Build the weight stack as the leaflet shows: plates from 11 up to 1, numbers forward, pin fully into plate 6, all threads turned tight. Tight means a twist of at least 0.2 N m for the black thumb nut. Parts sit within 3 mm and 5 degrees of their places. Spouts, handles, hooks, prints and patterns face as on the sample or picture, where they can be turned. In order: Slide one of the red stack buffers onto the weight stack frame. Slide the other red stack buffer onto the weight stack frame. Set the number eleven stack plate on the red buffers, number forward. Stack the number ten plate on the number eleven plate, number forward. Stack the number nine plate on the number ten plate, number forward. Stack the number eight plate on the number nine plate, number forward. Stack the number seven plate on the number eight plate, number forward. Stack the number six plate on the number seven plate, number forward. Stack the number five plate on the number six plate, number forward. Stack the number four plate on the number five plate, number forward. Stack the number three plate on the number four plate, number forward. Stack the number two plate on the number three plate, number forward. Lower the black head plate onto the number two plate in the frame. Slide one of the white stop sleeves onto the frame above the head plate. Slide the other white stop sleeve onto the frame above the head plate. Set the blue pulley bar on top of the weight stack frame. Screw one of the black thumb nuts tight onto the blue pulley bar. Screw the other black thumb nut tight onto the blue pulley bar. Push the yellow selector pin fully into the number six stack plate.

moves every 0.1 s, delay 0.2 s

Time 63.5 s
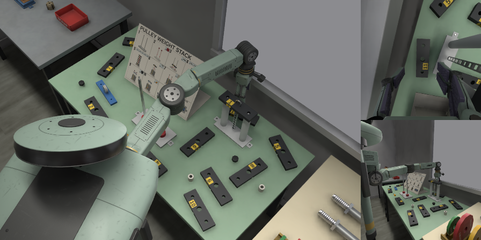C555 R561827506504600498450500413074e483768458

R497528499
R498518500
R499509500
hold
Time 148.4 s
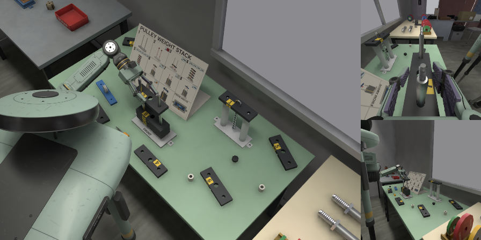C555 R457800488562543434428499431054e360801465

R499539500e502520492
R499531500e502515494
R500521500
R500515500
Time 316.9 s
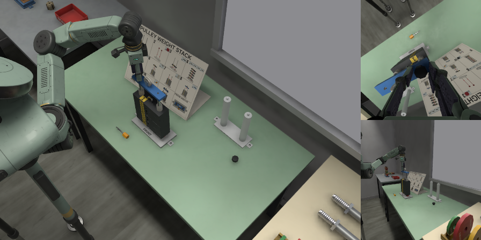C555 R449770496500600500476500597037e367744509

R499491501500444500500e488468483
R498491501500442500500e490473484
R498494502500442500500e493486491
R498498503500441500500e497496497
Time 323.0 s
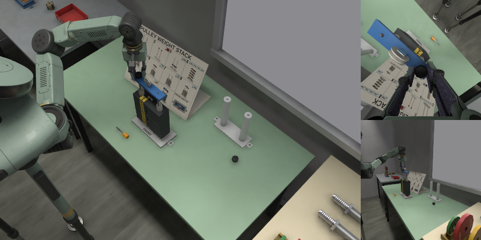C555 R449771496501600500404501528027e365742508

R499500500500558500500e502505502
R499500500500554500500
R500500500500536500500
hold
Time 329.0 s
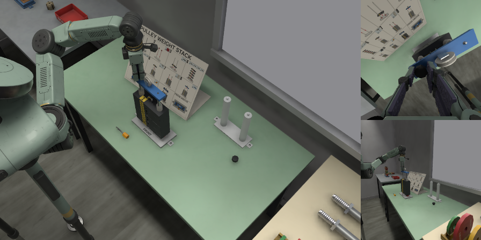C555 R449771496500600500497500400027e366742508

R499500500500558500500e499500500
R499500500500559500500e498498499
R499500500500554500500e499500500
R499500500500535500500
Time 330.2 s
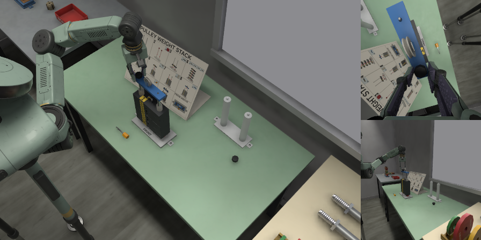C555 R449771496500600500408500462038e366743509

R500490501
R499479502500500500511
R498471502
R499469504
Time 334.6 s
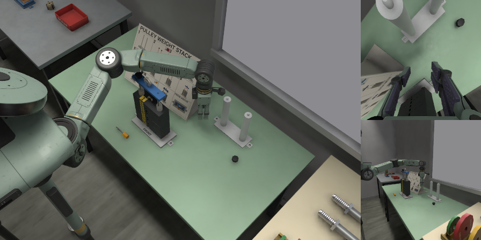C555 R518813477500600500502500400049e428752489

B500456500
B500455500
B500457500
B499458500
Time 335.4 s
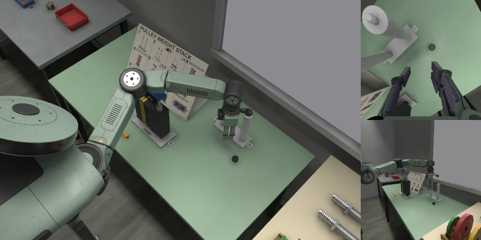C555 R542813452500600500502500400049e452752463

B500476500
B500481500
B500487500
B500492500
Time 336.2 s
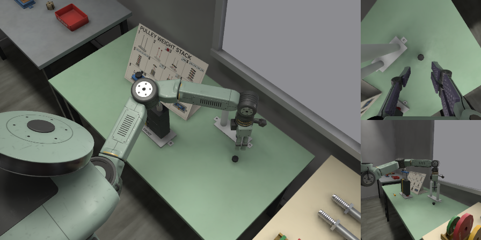C555 R550813443500600500502500400049e460752454

hold
R499495500500500504500
R497491500500500508500
R496493498500500515500
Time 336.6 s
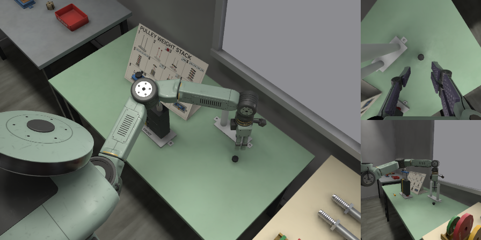C555 R550812443497600499502500400049e461751454

R494499498500500520500
R494506497500500522500
R495512497500500519500
R500524497500500509500
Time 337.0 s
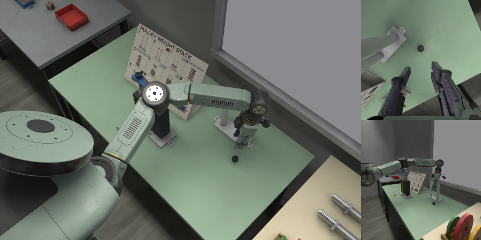C555 R548812442473596499502500400049e474752447

R506536497500500497500
R509542499501500485500
R510541501501500477500
R505534503501500477500
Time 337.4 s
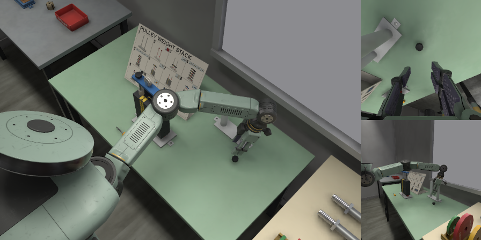C555 R550825441473596499502500400049e476758448

R500527504500500482500
R499521503500500489500
R499514502500500495500
R500507500
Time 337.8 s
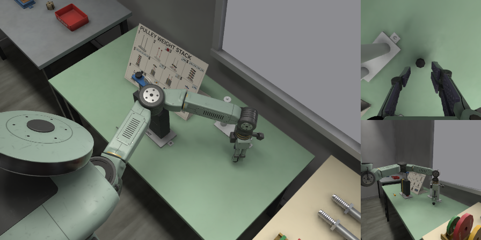C555 R550838442499600500502500400049e463763456

hold
hold
R500500500
Re502488497
Re503477494
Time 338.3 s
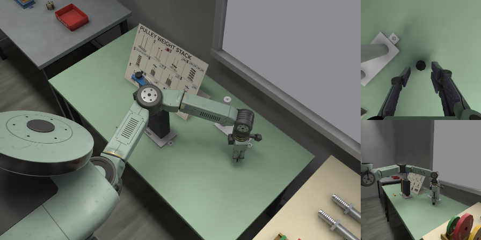C555 R550839442500600500502500400049e462764456

Re505472491
Re505473490
Re504480492
hold
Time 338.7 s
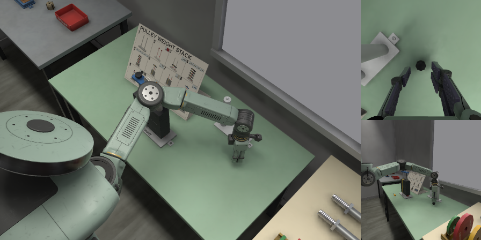C555 R550839442500600501502501400049e464753453

hold
hold
R500509501
R500518501
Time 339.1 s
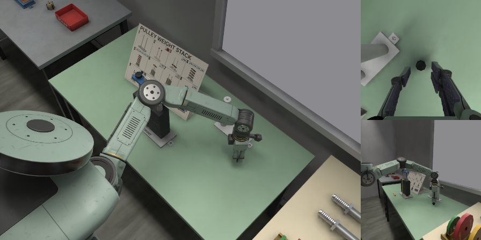C555 R550839442500600500502500400049e465751452

R500522500499500500500
R500519500
R500512500
R500506500
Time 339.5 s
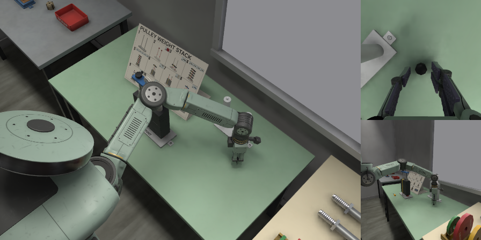C555 R550847443500600500502500400049e466755453

R500502500
R500501500
R500500500500500500460
R500500500500500500460
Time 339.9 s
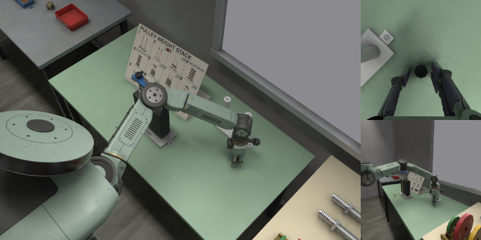C555 R550849443500600500502500400049e466756453

R500500500500500500460
R500500500500500500460
R500500500500500500464
hold
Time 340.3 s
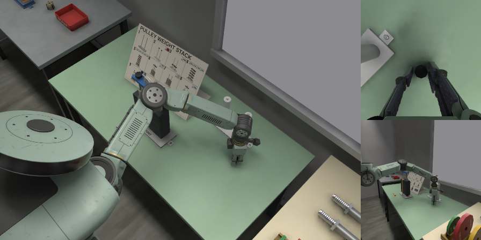C555 R550849443500600500502500400029e466756453

hold
hold
hold
hold
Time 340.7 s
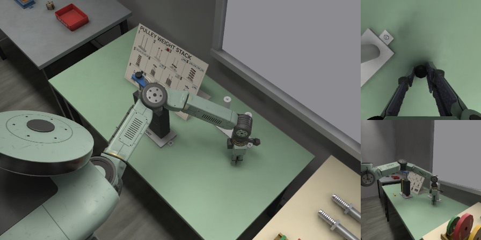C555 R550849443500600500502500400028e466756453

hold
hold
R500490500
R499478500500499500500
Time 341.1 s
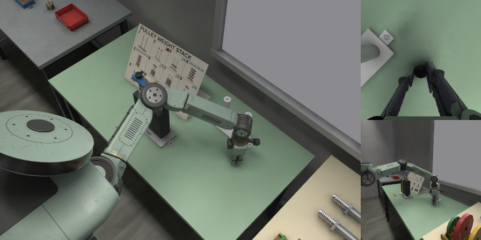C555 R550849443500600500502500400027e466756453

R495466502500495500500
R490459504500487500500e483480501
R479454507500474500500e470489509
R469451511500462501500e460496514
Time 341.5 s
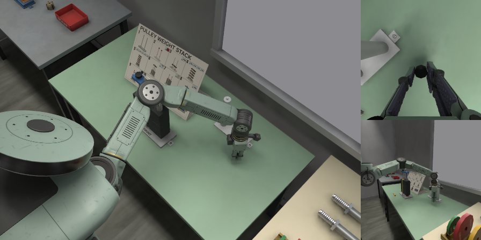C555 R548836443500600500511500401027e462750453

R462451515499454501500e455499515
R460455516499451501500e457498511
R459457516500450501500e456497508
R459458516500449501500e458496505
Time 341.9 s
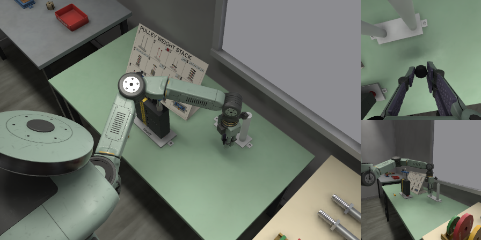C555 R534816449501600500565499424027e444748458

R459459517499449501500e460496503
R458460518499450501500e461492499
R457459519499450501500e460483493
R457458518500451501500e462486492
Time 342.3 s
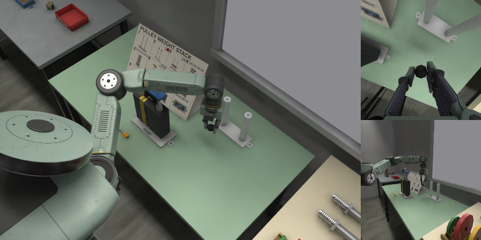C555 R517799456501600500599499486027e426745459

R456457518500453501500e463486490
R455458519499456501500e463481486
R455457519499459501500e465476481
R455457519500462501500e469487485
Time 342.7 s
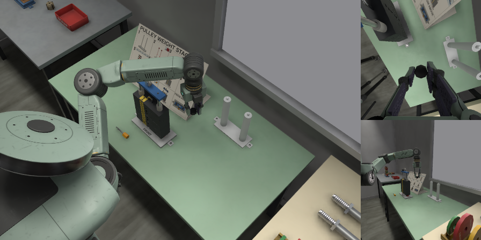C555 R499781463501600500586499551027e410738455

R458460518500466500500e473491487
R459463518500469500500e477494489
R464471515500474501500e482499493
R471482512500479501500e487506498
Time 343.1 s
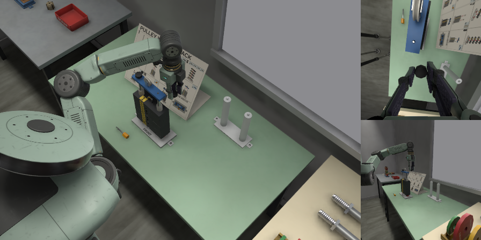C555 R481764471501600500550499587027e398733448

R480495510500485501500e490507500
R488504506499492500500
R495506502
R499503500500499500500
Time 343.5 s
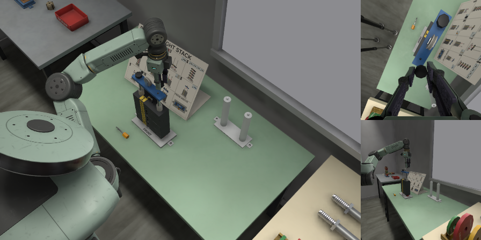C555 R471760475501600500529500596027e393735448

hold
hold
hold
R497508501
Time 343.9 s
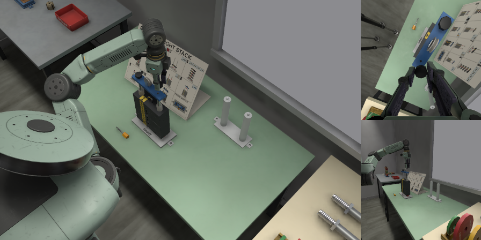C555 R471761475501600500528500596027e392736448

R495515501
R495518501
R497515501
R499512500
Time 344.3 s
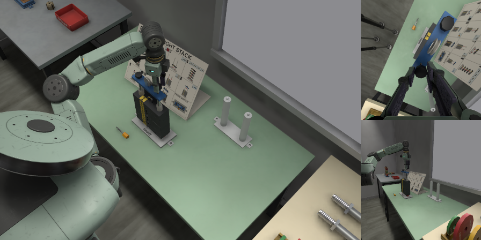C555 R470765475501600500528500596027e390738448

R500509500
R500506500
R500504500500504500500
R500502500500523499500
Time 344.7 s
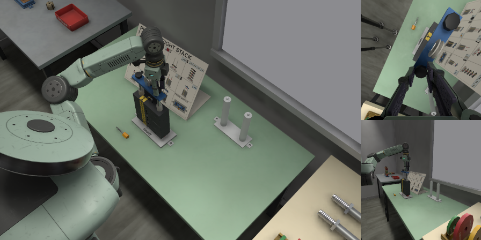C555 R469770475499600500528500596028e389740448

R500503501500543499500e500506503
R500503501500553499500e500505502
R500502501500556500500e500502501
R501503500500558500500e500500500
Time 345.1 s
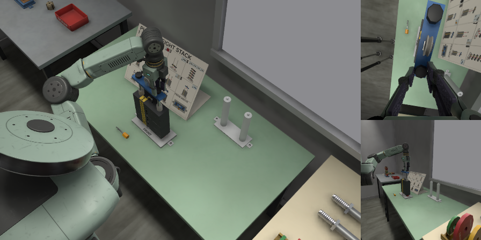C555 R469770475500600500578500563027e389741449

R500503500500556499500e498502500
R500503500500557500500e500502501
R500503501500557500500e500504502
R500503500499556500500e500500500
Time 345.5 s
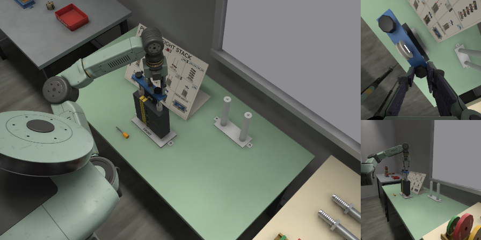C555 R469770475500600500600500496027e389742449

R501502500500558500500e501504502
R500503500500558500500e500501500
R500503500499558500500e500502501
R500503500499557500500e499499499
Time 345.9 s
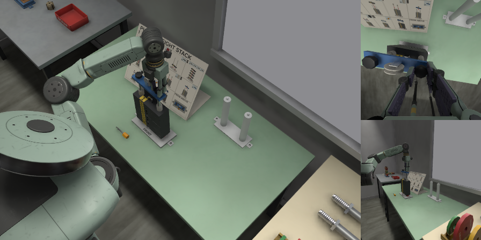C555 R469770475500600500567500426027e389742450

R500503500500557500500e500498499
R500503500500558500500e501501501
R500502500499557500500e500502501
R500503500500558500500e501503502
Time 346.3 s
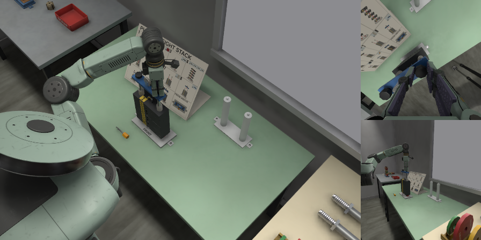C555 R469770475500600500492500400027e389742449

R500503500500556500500e500498499
R500503501500556500500e501503502
R500503501500557500500e499501500
R500503501500557500500e500501501
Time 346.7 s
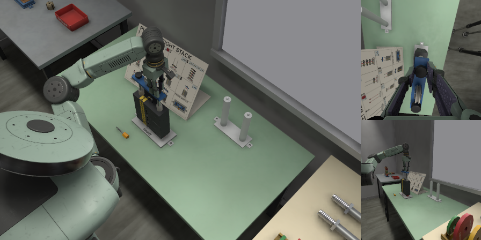C555 R469770475500600500422500437027e389742450

R500503500500557500500e499499499
R500503501500557500500e500503501
R500503501500557500500e500502501
R500502501500557500500e500504502
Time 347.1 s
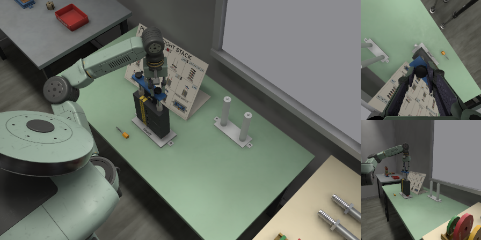C555 R469770475500600500401500514027e389742450

R500502501500553500500e499501500
R500501501500534500500
R501500501
R501498501
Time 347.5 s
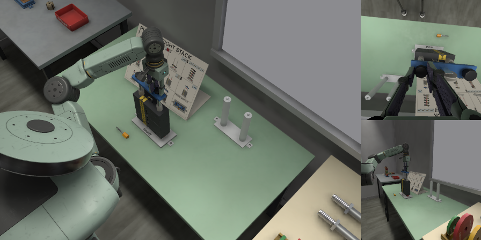C555 R469770475500600500433500575027e389742450

R501497501
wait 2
R500499501
R501501501500500500510
R501501501500500500509
hold
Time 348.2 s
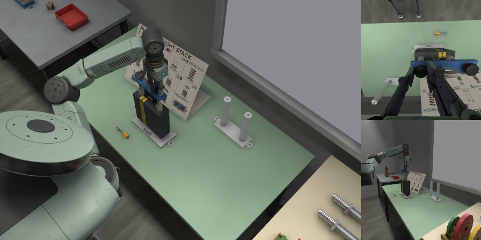C555 R469770475500600500434500575028e390743450

hold
R499499499500497500500
R499496500500477500500e497486492
R500493500500455500500e498479488
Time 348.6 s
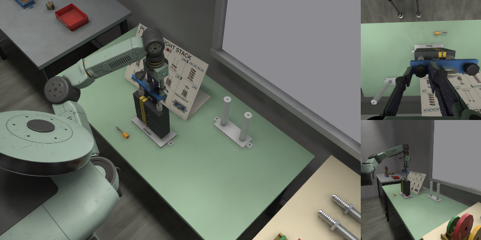C555 R469770475500600500433500574037e390743450

R501490499501444500500e501485493
R501491499500441500500e502494498
R501494499500441500500e502498500
R502498498500441500500e502501501
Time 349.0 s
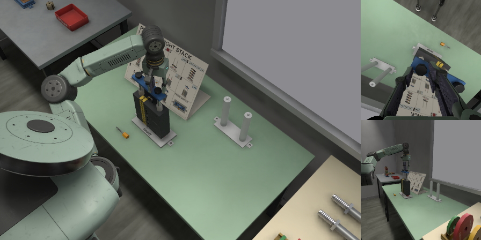C555 R470766475500600500401500511036e390737447

R502500498500441500500e501500500
R501501499500442500500e500500500
R500500500500442500500e500500500
R500500500500441500500e500502501
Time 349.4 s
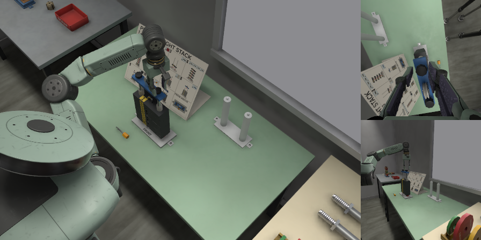C555 R470766474500600500426500433036e390736447

R500500500500442500500e500501501
R500500500500441500500e500500500
R500500500500441500500e499499499
R500500500500441500500e499499499
